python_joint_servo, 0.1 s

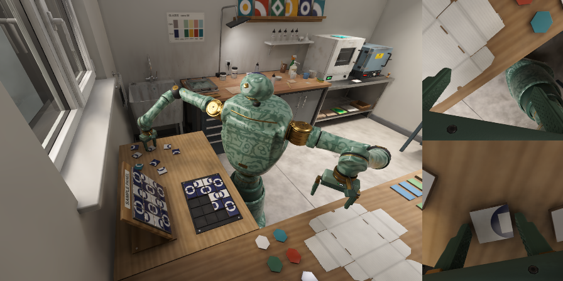R joints 50 103 -70 92 120 -73 -76, 302 -631 18, 0 0 -100, 100 -9 0, 61. L joints 95 89 -62 121 159 -143 91, 345 425 230, 0 0 -100, 0 -100 0, 110. Torso joints 293. Base. Camera 993 249 847, -70 -40 -59, -51 86 2
right.servo_j([0.868, 1.791, -1.219, 1.600, 2.102, -1.271, -1.331])
right.gripper.move(0.061)
left.servo_j([1.661, 1.554, -1.088, 2.119, 2.773, -2.493, 1.580])
left.gripper.move(0.110)
torso.move(0.293)
base.move(0.000, 0.000, 0.000)

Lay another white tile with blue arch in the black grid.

right.gripper.move(0.021)
